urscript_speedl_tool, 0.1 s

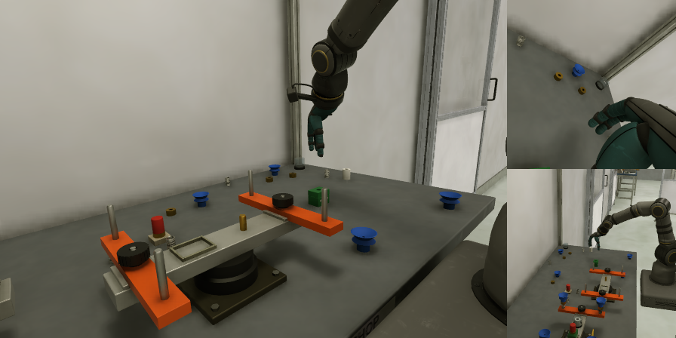R 140 121 665, 1 100 -1, 2 1 100, 70, tips 13 -2 104, 18 80 105, 3 81 105. Base. Camera 247, -1 23 97, 100 6 0

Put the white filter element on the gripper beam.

speedl(in_tool([-0.168, 0.211, 0.027, 0.00, 0.01, -0.24]), a=5)
rq_move(34)
set_thumb([0.000, 0.000, 0.000])
set_index([0.000, 0.000, 0.000])
set_middle([0.000, 0.000, 0.000])
set_base([0.000, 0.000, 0.00])
